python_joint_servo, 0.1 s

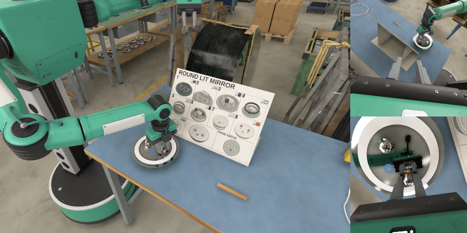R joints 68 19 -83 77 -110 84 -94, 646 -57 57, 1 1 -100, 48 88 1, 23. L joints 89 79 -74 102 -53 66 -44, 573 372 414, 32 -70 -64, -90 -43 1, 33. Torso joints 693. Base. Camera 949 -536 686, -35 69 -63, 90 44 -2
right.servo_j([1.183, 0.329, -1.453, 1.339, -1.928, 1.462, -1.641])
right.gripper.move(0.023)
left.servo_j([1.551, 1.383, -1.294, 1.788, -0.932, 1.159, -0.764])
left.gripper.move(0.033)
torso.move(0.693)
base.move(0.000, 0.000, 0.000)

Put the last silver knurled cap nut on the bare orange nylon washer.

right.servo_j([1.156, 0.328, -1.410, 1.338, -1.957, 1.487, -1.175])
right.gripper.move(0.000)
left.servo_j([1.552, 1.383, -1.294, 1.789, -0.933, 1.158, -0.763])
